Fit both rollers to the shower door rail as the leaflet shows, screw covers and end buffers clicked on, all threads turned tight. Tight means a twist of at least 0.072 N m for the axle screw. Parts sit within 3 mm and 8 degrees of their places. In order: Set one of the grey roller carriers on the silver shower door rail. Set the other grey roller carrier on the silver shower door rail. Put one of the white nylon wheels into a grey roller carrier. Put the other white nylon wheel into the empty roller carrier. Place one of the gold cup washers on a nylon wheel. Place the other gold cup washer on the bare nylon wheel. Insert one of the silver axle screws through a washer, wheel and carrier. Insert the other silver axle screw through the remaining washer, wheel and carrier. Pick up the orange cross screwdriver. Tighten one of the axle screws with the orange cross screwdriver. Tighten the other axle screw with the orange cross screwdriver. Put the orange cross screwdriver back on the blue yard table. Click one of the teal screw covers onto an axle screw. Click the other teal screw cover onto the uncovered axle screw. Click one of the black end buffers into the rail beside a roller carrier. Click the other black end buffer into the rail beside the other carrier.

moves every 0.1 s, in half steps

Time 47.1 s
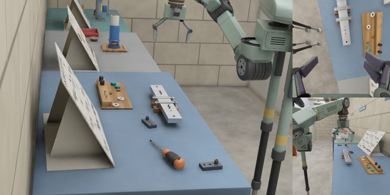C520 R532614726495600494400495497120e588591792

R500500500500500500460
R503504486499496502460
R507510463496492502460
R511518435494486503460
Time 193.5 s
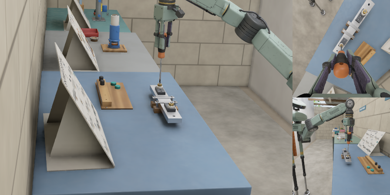C520 R524611705500600500428500430030e605590702

R500504500
hold
R500504500500508500500
R500504500500548500500
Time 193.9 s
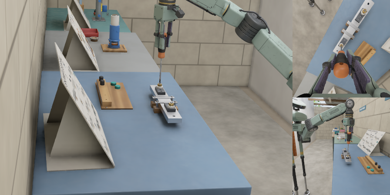C520 R524611705500600500425500434030e605590702

R498504501500592500500
R498504501499614498500
R498504501500618500500
R498504501500620500500
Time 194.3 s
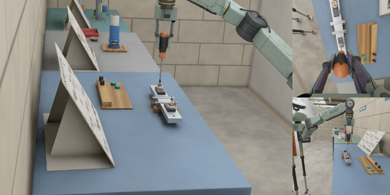C520 R524611705499600500400499509030e606589702

R498504501500620500500e504486494
R498504501499618498500
R498504501499618498500
R498504501499620498500
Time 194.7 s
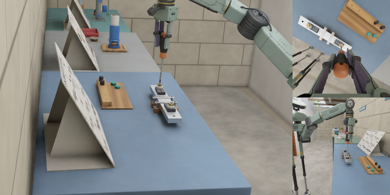C520 R523611705499600500442500581030e606586700

R498504501501618497500
R500504500499618498500
R501504502500620500500
R501504502500620500500
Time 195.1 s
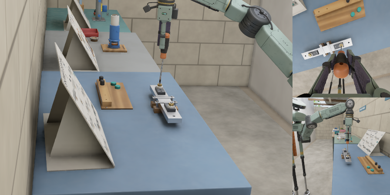C520 R523611706499600500522500597030e607584699

R499504503499618498500
R501504502499620498500
R501504502499620498500e500500500
R503504501499620498500
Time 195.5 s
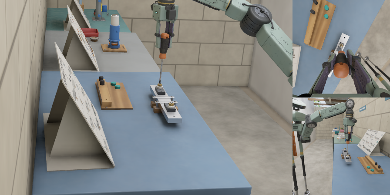C520 R523611706500600500588500547030e608583698

R501504502499620498500e501504502
R503504501500618500500
R503504501500618500500e502504504
R503504501500618500500
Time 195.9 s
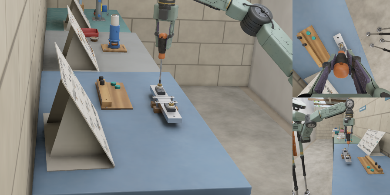C520 R524611706499600501593501463030e608582699

R502504499499610498500e499504503
R500498500499570498500
R500490500499520498500
R500490500500458500500
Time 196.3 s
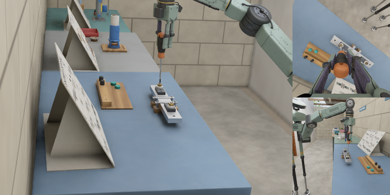C520 R524610706500600500574500433030e608583698

R500494500500410500500
R498500501500388500500
R497500499500382500500
R497500499500382500500
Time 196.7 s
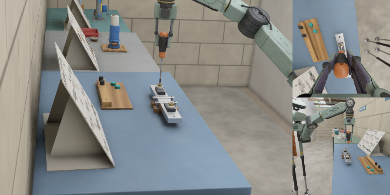C520 R524610706500600500600500497030e607584699

R499500498500384500500
R499498498500384500500
R499498498500382500500
R499500498500382500500
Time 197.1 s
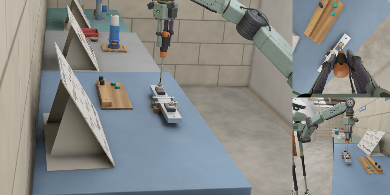C520 R523610706500600500559500580030e605587700

R499500498500384500500
R499500498500384500500
R499500498500384500500
R501500497500384500500
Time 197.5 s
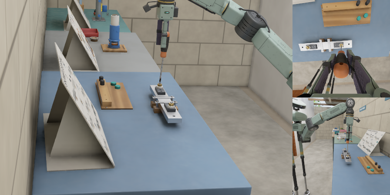C520 R523610705500600500478500598030e605589701

R502500499500384500500
R502500499500384500500
R502500499499384498500e499500498
R502500499502384499500
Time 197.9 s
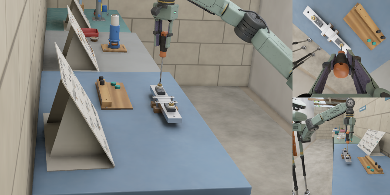C520 R524610705500600500412500548030e604590701

R502498499500384500500
R503498501500384500500e503498501
R503500501500384500500
R503500501500380500500e504498500
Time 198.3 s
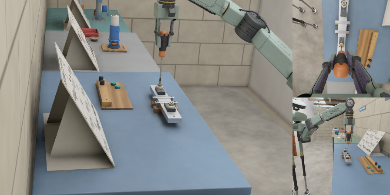C520 R524610705500600500403500476030e605590702

R501502502500390500500
R501506502500432500500
R500512500
R500510500502496499500
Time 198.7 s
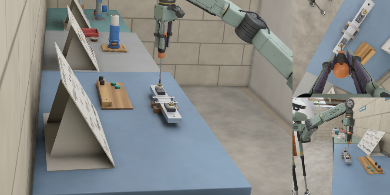C520 R524611705500600500428500430030e605590702

hold
R500504500500500500500
hold
R501504502499508498500
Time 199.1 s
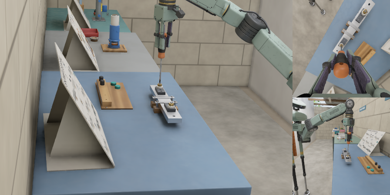C520 R524611705500600500428500430030e605590703

R498504501499548498500
R498504501500590500500
R500504500500614500500
R498504501500618500500
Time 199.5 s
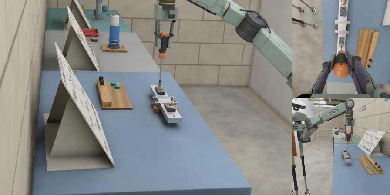C520 R524611705499600500401499487030e606589702

R498504501499618498500
R498504501499620498500e503486492
R498504501502620499500
R498504501500620500500
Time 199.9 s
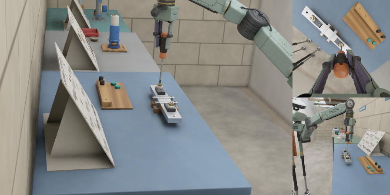C520 R524611705499600500425499567030e606587701

R498504501499618498500
R499504503499618498500
R498504501499620498500
R501504502499618498500
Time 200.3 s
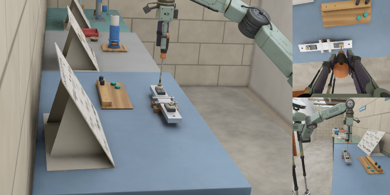C520 R523612706499600500502500600030e607585700

R501504502499620498500
R501504502499618498500
R501504502499618498500
R500504500499620498500e501498497
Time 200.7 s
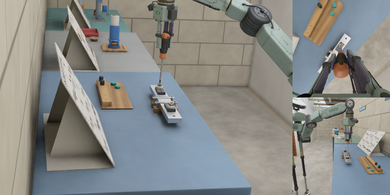C520 R523612706499600500577500564030e608583699

R502504499499620498500
R503504501499618498500e501502502
R503504501499618498500
R503504501499618498500e499506503
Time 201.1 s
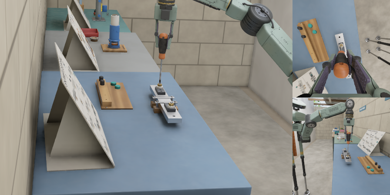C520 R524612706500600500600500495030e608582699

R502504499500618500500
R502504499500610500500e502504504
R500498500499570498500
R500492500499520498500
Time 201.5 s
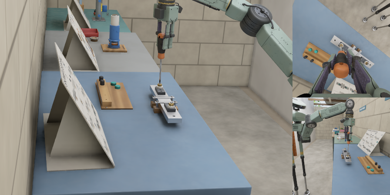C520 R524612706500600500571500429030e608583699

R500490500500458500500
R500492500500410500500
R498500501500388500500
R497502499500382500500
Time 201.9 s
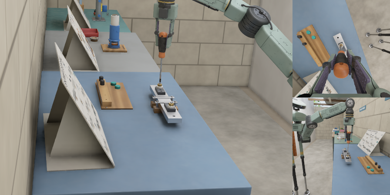C520 R524611706500600500599500486030e607584699

R497500499500384500500
R497498499500384500500
R499498498500386500500
R499500498500384500500
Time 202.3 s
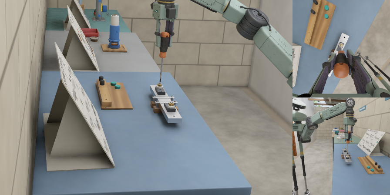C520 R523610706500600500576500565030e606586700

R499500498500382500500
R499500498500384500500
R501500497500382500500
R501500497500382500500
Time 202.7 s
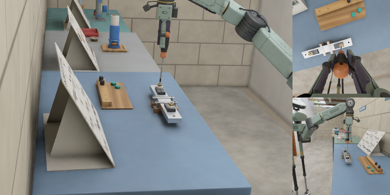C520 R523610706500600500499500600030e605588700

R502500499500384500500
R501500497500386500500
R502500499500382500500
R502498499500384500500
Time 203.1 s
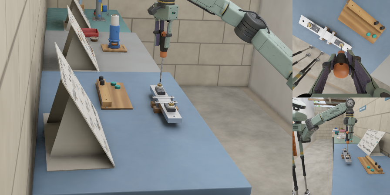C520 R524610705500600500432500574030e605590701

R502500499502382499500e500498500
R502500499502382499500
R502500499500382500500e503496501
R501500502499382498500
